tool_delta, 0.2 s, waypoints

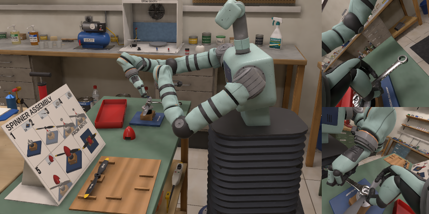R -78 560 1563, 40 91 6, 14 0 -99, 11, tips 15 23 90, 15 56 91, 5 37 59. L 5 598 1579, 0 100 0, 12 0 -99, 4, tips 14 -26 91, 15 -47 92, 5 -37 54. Base. Camera 683, 0 36 93, 100 1 0

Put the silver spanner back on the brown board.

R500500495500500500501t499499501i500501500m500500503 L507498498500500500497t501491496i502508496m500500500 B500500500
